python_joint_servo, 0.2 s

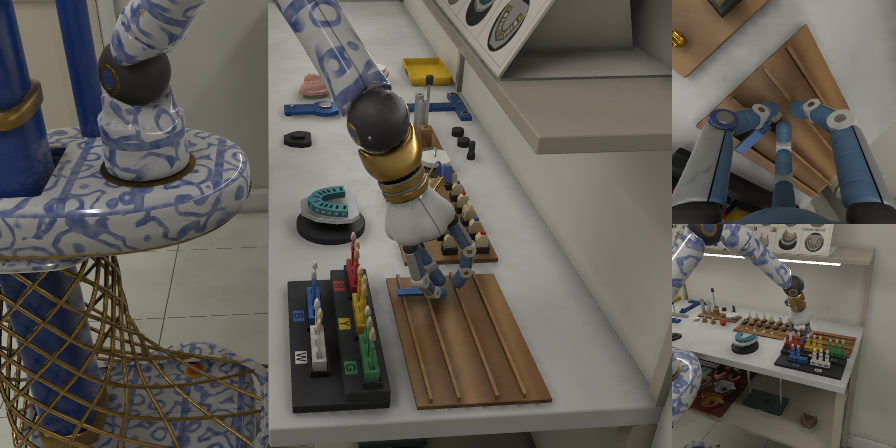R joints 41 36 -6 98 34 31 -5, 500 -355 32, 38 -6 -92, 35 -92 20, 15, tips 0 -15 146, 14 8 147, -14 7 147. Torso joints 455. Base. Camera 285 -1126 596, 8 85 -52, 100 -8 0
arm.servo_j([0.710, 0.636, -0.097, 1.718, 0.594, 0.539, -0.083])
arm.gripper.move(0.015)
arm.move_thumb(0.000, -0.015, 0.146)
arm.move_index(0.014, 0.008, 0.147)
arm.move_middle(-0.014, 0.007, 0.147)
torso.move(0.455)
base.move(0.000, 0.000, 0.000)

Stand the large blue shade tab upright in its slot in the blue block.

arm.servo_j([0.695, 0.656, -0.112, 1.702, 0.580, 0.547, -0.063])
arm.move_thumb(0.000, -0.016, 0.147)
arm.move_index(0.014, 0.007, 0.147)
